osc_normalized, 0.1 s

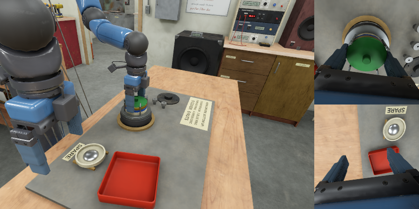R 438 -465 1029, 0 0 -100, 0 100 0, 94. L 493 -126 941, 0 0 -100, 15 99 0, 85. Base. Camera 655 -673 1287, -12 84 -52, 98 18 7

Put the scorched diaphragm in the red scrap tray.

[0.004, 0.015, -0.004, 0.000, 0.000, 0.000, -1.00, 0.000, 0.001, 0.015, 0.000, 0.000, 0.000, -0.60, 0.000, 0.000, 0.000]
